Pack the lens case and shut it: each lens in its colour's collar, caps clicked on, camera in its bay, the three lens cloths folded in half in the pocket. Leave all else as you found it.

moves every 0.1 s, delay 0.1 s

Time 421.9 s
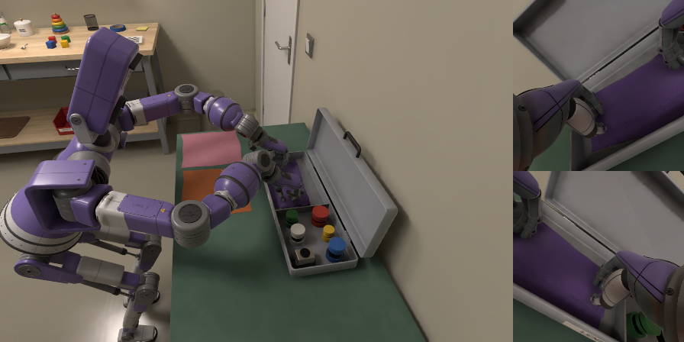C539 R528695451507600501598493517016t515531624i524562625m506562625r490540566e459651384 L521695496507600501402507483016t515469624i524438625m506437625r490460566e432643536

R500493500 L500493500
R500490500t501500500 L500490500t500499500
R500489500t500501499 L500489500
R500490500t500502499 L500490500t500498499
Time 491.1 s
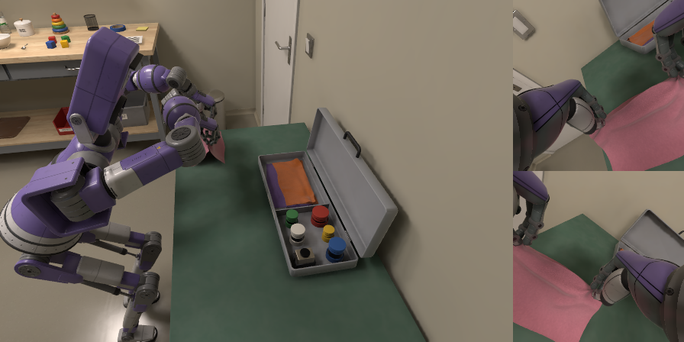C539 R453677514500600500599500517000t515541623i524553625m506555624r490543556e449628437 L447677557501600500401501483000t516459623i523448626m506448624r490457556e351643571

R501485500e496484499 L500486500
R501484500e496485499 L500485500
R501485500e496487499 L500486500
R500485500e496488499 L500486500
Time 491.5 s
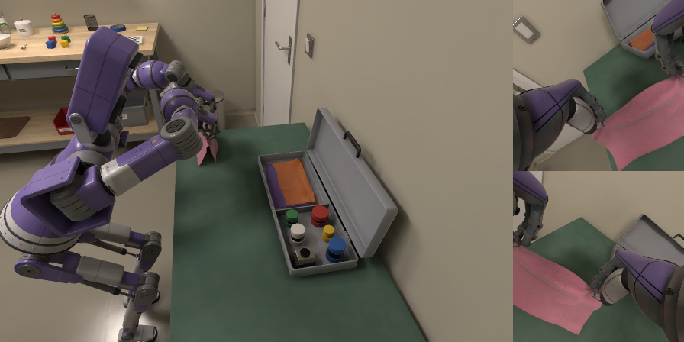C539 R453670515500600500599500517000t515541623i524553625m506555624r490543556e447620437 L446670556501600500401501483000t516459623i523448626m506449624r490457556e352642572

R501485500 L500486500500500501500
R501486500 L500486500
R501488500 L500489500
R500490500 L500491500
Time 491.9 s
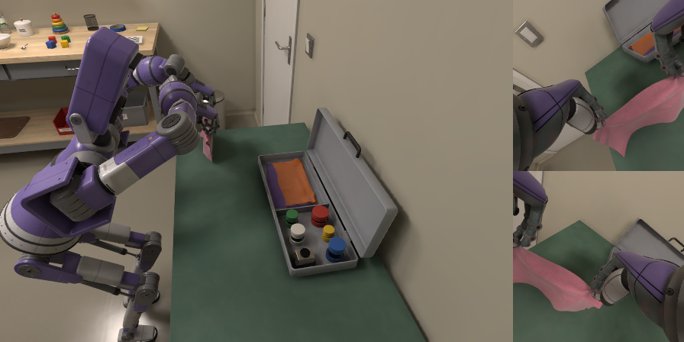C539 R453665515500600500599500517000t515541623i524553625m506555624r490543556e446617436 L446665557500600500401500483000t516459623i523448626m506449624r490457556e354642572

R500492500e497492499 L500492500
Re497492499
hold
L500500500
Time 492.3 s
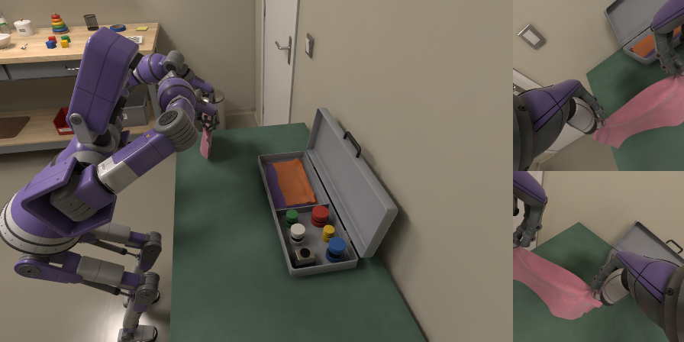C539 R453662515500600500599500517000t515541623i524553625m506555624r490543556e445614436 L446662557500600500401500483000t516459623i523448626m506449624r490457556e355641572

R500500500
hold
hold
hold
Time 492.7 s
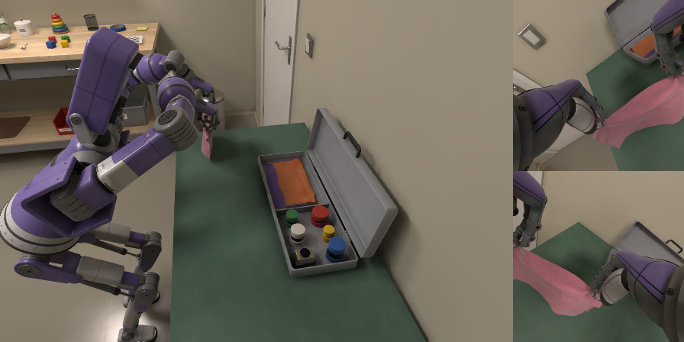C539 R453662515500600500599500517000t515541623i524553625m506555624r490543556e445614436 L446662557500600500401500483000t516459623i523448626m506449624r490457556e355641572

hold
hold
hold
hold
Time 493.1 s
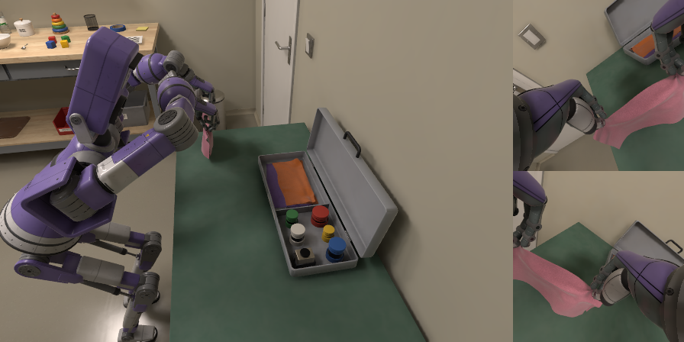C539 R453662515500600500599500517000t515541623i524553625m506555624r490543556e445614436 L446662557500600500401500483000t516459623i523448626m506449624r490457556e355641572

hold
hold
hold
hold
hold
